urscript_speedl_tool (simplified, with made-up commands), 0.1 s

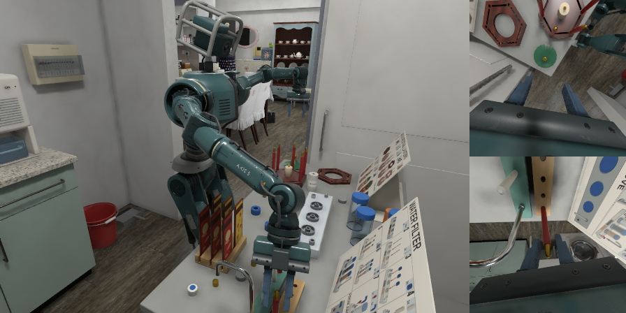R 90 476 408, -10 91 -40, 97 0 -24, 30. L 325 324 1414, 0 100 0, -98 0 21, 60. Base. Camera 1436, 0 37 93, 100 -1 0

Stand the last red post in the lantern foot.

right: speedl(in_tool([0.010, 0.002, 0.021, 0.00, 0.00, 0.00]), a=5)
right: rq_move(185)
left: speedl(in_tool([0.000, 0.000, 0.000, 0.00, 0.00, 0.00]), a=5)
left: rq_move(115)
set_base([0.000, 0.000, 0.00])
